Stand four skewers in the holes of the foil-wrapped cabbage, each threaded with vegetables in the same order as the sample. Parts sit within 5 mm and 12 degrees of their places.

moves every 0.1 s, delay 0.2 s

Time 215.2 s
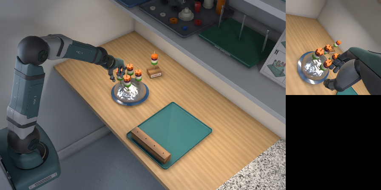C544 R472779569501600501560499580028t515525624i521568625m504568625e413678484

R516503533i500498500m500498500
R510509521t500499500i500501500m500501500
R505515510t500503500i500498500m500499500
R502517504t500499500i500501500m500499500
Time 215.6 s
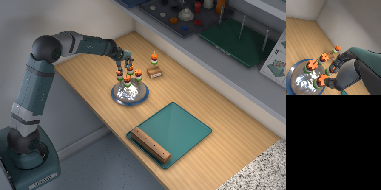C544 R479781582501600501558498581025t515527624i521567625m504567625e420685494

R501515501t500504499i500498499
R500509500500500500500t500499500i500501500
hold
Ri500501501
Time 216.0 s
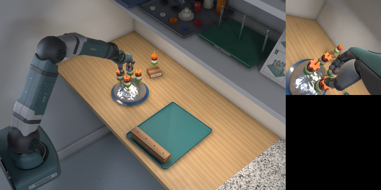C544 R479787584501600501558498581022t515529624i521566625m504566625e421688496

hold
hold
R508500500500501500500
R514500501500502500500
R512500501
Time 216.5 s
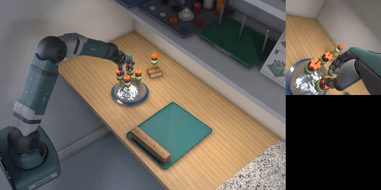C544 R480787584501600502559498581024t515527624i521567626m504566625e422688497

R504497500
R498485499
R497475502
R500480519500498500500
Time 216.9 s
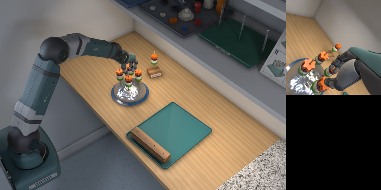C544 R483784584501600501560498580024t515527624i521567626m504566625e422688496

R503493537500497500500
R505501547500496500500
R505503544500496500500
R502513527
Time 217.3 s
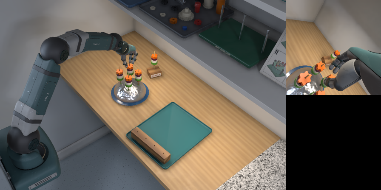C544 R484780596501600501556498583024t515527624i521567626m504566625e424693502

R501524511
R503520507
R506508509
R505501507
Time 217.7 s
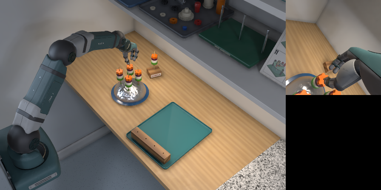C544 R485786604501600501555499584024t515527624i521567626m504566625e427701509

R502497502
R499485498
R498475497
R498480497
